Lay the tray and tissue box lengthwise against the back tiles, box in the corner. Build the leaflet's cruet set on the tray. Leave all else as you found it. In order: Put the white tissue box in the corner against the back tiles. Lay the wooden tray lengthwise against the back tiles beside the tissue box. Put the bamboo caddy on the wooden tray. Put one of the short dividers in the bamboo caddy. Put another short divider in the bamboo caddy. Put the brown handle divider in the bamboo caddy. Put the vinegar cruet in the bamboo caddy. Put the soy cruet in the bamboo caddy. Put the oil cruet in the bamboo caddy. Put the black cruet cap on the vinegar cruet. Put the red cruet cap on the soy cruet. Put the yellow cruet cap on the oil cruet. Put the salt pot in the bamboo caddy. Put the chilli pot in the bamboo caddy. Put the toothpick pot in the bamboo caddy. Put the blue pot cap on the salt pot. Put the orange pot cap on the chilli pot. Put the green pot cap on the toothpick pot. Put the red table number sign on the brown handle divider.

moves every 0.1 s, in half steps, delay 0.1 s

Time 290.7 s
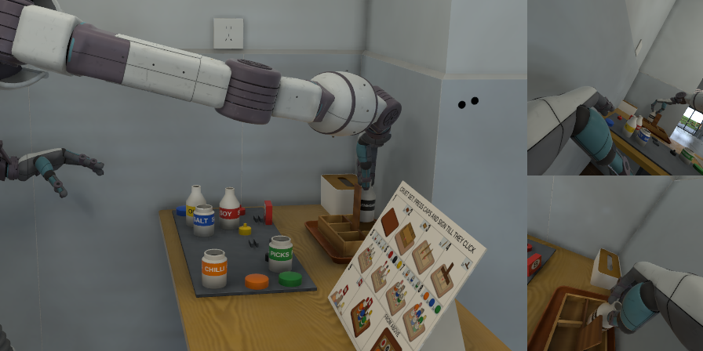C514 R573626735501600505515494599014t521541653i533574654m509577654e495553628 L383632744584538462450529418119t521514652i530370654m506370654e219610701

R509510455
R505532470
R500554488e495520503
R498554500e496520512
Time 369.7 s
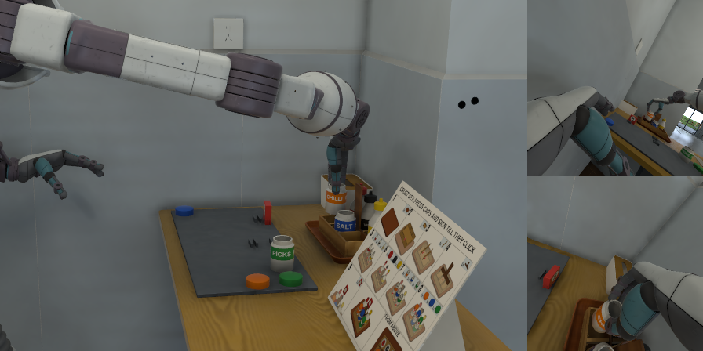C514 R554630742500600505514495599035t521527653i535580655m509585655e495550621 L383632743584538463451529418119t521514652i530370654m506370654e218609704

R500508500
hold
hold
hold
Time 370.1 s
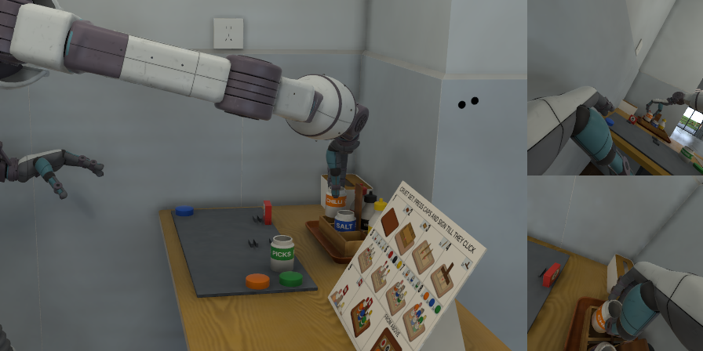C514 R554632742501600505514495599035t521527653i535580655m509585655e495551621 L383632743584538462451529418119t521514652i530370654m506370654e218609703

hold
Rt503522495i497488496m500488495
R502508500
R506524503
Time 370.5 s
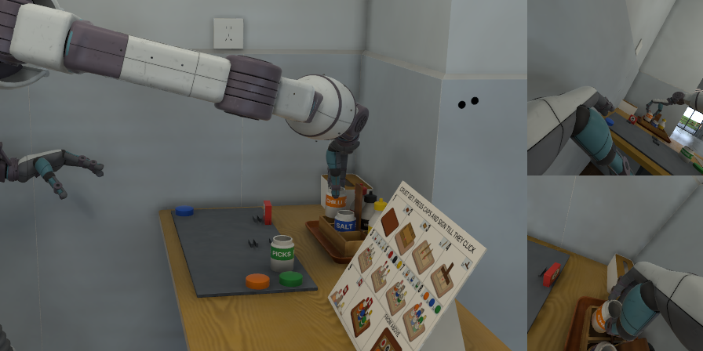C514 R554632742501600505514495599035t521527653i534580655m509585655e495551621 L383633743584538462450529418119t521514652i530370654m506370654e218609703

R505540505
R504548503
R500542502
R500532500
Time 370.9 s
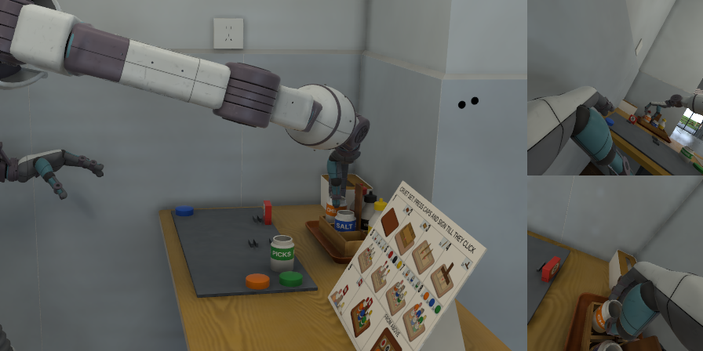C514 R555640743501600505514495599035t521527653i534580655m509585655e494555624 L383633743584538462450529418119t521514652i530370654m506370654e218609703

R500518500
hold
hold
R498502500
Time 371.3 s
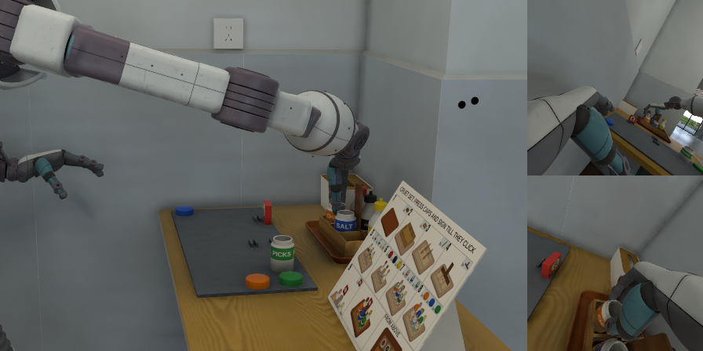C514 R555643743501600505514495599035t521527653i534580655m509585655e494557625 L383632743584538462451529418119t521514652i530370654m506370654e218609703

hold
hold
hold
Rt501511498i499494498m500494498
R502500500t499500500i500499500m500499500
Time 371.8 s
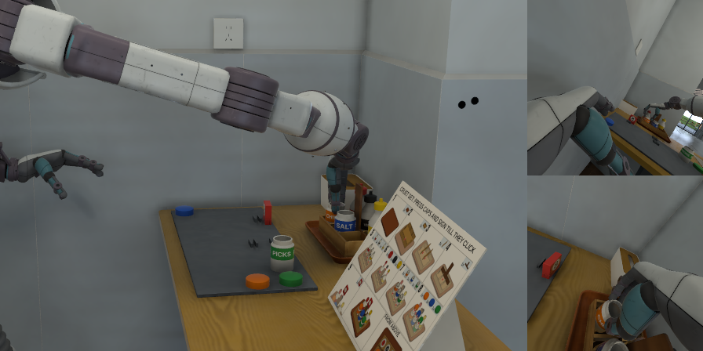C514 R554643743501600505514495599035t521527653i534580655m509585655e494557625 L383633743584538462451529418119t521514652i530370654m506370654e218609703

Rt500499500i500501500m500501500
R500494500
R500474500t501500500i500501500m500502500e505480493
R499452496t500499500i500501500m500502500e507468481
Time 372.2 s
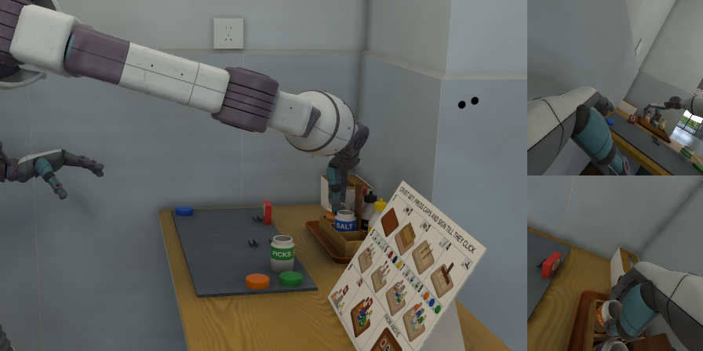C514 R555643743501600505514495599039t521525653i534582655m509586655e494557625 L383633743584538462450529418119t521514652i530370654m506370654e218609703

R485446469502496498500t500495500i500505500m500505500e504466448
R464462435502492498500t500493500i500512500m500508500e498474413
R450480409502488498500t500491500i500514500m500510500e490482387
R444490398504486499500t500495500i500511500e483486382
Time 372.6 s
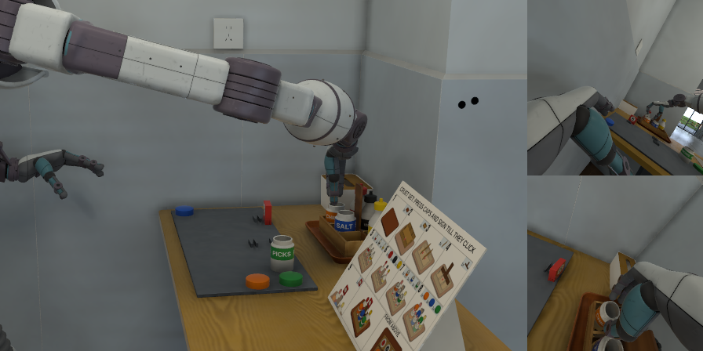C514 R552635737502600506512494599047t521521653i534587655m509591655e495551615 L383633744584538462451529418119t521514652i530370654m506370654e218609704

R442498395504484499500t500498500e477486383
R442496395504484499500t500501500e472484388
R440500397504486499500e467482391
R442496397504486499500
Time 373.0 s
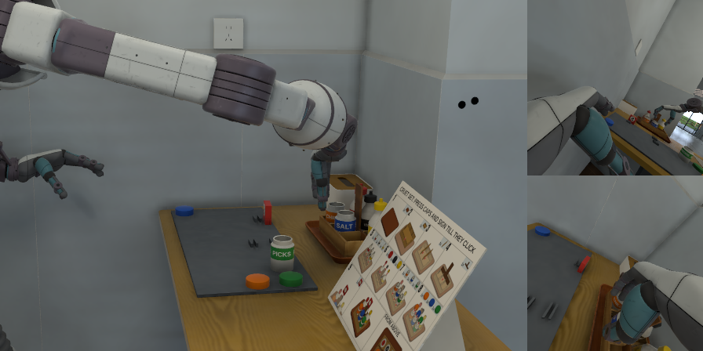C514 R541633717504600509502491600061t521516653i534598655m509598655e491548592 L383633743584538462450529418119t521514652i530370654m506370654e218609704

R442496395504486499500
R442498395502484500500
R443498393502484500500
R444498398504484499500
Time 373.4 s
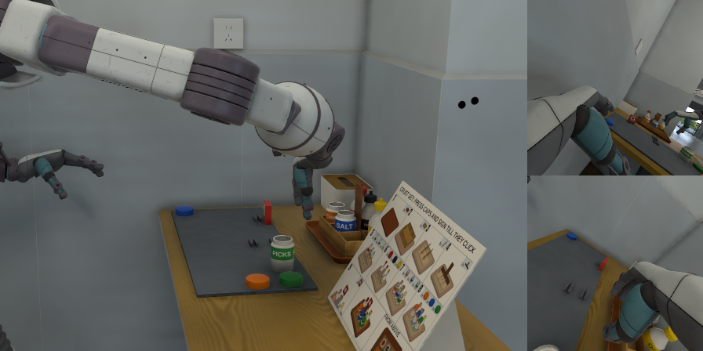C514 R530632697505599512492489599060t521517653i534598655m509598655e483543571 L383632743584538462450529418119t521514652i530370654m506370654e218609704

R444500400504484499500
R448502406504486499500
R462516433502490500500
R480532462
